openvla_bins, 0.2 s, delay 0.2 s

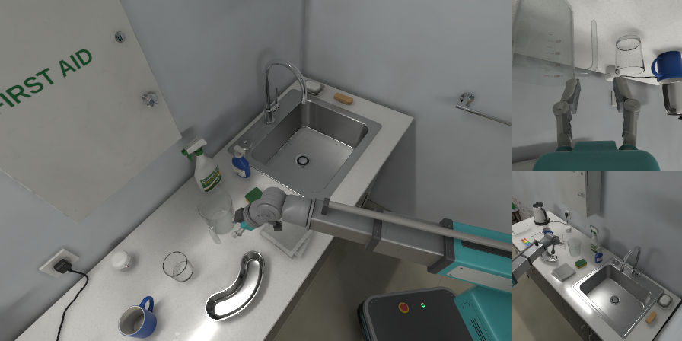R -64 176 846, -54 46 70, -3 83 -56, 35. Camera 1864, -10 -59 -80

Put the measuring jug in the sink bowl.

129 137 140 128 124 131 127
